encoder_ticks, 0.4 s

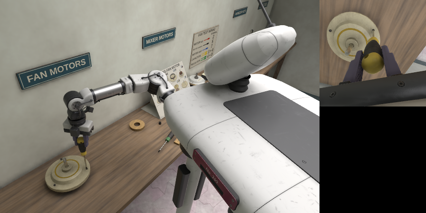R joints -4 110 -90 95 -71 86 132, 556 423 225, 0 3 -100, -55 -84 -2, 33. Torso joints 649. Base. Camera -200 433 919, 73 -38 -57, -43 -90 5
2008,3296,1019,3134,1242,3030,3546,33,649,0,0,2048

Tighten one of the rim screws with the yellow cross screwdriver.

2006,3273,1050,3129,1224,3063,3220,24,649,0,0,2048
